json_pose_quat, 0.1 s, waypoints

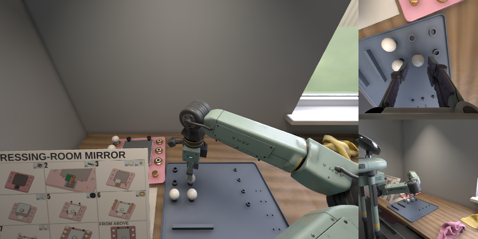R 580 -46 89, 0 0 -100, 96 -27 0, 45. Base. Camera 244 0 549, 83 0 -56, 0 -100 0
{"arm": {"position": [0.580, -0.046, 0.089], "rotation": [0.001, 0.797, 0.604, -0.001], "gripper": 0.045}, "base": [0.000, 0.000, 0.000]}

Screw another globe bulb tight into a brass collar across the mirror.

{"arm": {"position": [0.579, -0.046, 0.055], "rotation": [-0.002, 0.798, 0.602, -0.001]}, "base": [0.001, -0.001, 0.001]}
